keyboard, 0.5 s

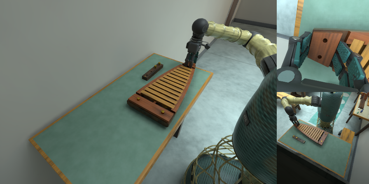R 347 522 874, 0 100 -1, -60 -1 -80, 59. Base. Camera 587, 0 67 74, 100 0 0

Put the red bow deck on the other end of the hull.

> a15 r18 w3 e1
